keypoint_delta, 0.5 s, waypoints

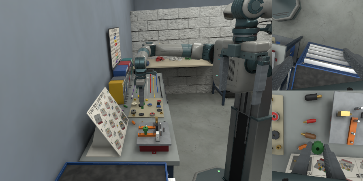R 11 495 1183, 0 100 0, -15 0 -99, 29. L 315 235 602, 0 100 0, 31 0 -95, 128. Base. Camera 684, -2 33 94, 100 5 0

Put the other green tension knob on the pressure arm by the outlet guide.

R509494437483500469517500531 L500500500500500500500500500 B500500500
